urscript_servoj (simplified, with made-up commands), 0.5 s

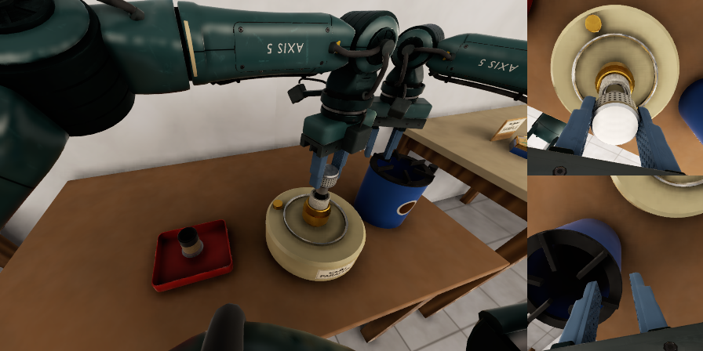R joints 121 57 -111 93 -75 97 57, 466 -337 188, -1 -4 -100, 40 92 -4, 31. L joints 117 -17 -96 64 -60 89 -77, 381 -171 203, 0 0 -100, 40 -91 0, 41. Torso joints 260. Base. Head -9 39. Camera 114 -13 439, 77 -12 -63, -15 -99 0
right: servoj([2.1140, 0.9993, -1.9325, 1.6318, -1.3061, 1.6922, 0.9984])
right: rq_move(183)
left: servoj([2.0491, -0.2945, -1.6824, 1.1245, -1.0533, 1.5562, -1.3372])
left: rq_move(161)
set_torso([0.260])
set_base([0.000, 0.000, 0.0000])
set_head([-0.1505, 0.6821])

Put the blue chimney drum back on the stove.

right: servoj([2.0202, 1.0279, -1.9703, 1.6758, -1.3711, 1.5749, 1.0161])
left: servoj([2.0046, -0.2921, -1.7162, 1.1649, -1.0843, 1.5031, -1.3172])
left: rq_move(184)
